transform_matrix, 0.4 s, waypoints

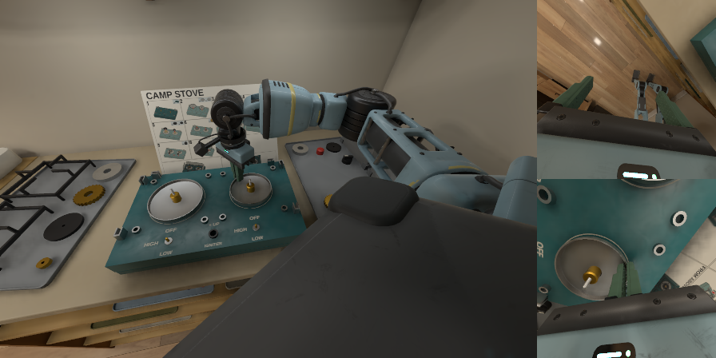R 512 -235 85, -1 2 -100, 99 12 -1, 4. L 370 329 243, 0 0 -100, 0 -100 0, 110. Base. Head -41 46. Camera 156 -52 475, 53 -45 -72, -65 -76 0
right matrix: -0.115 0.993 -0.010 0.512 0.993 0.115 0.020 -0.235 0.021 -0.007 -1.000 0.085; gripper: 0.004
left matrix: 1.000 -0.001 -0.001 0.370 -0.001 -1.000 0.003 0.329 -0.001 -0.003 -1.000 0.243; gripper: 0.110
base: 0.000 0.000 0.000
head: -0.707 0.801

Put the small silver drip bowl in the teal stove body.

right matrix: -0.115 0.993 -0.011 0.512 0.993 0.116 0.022 -0.235 0.023 -0.009 -1.000 0.081; gripper: 0.000
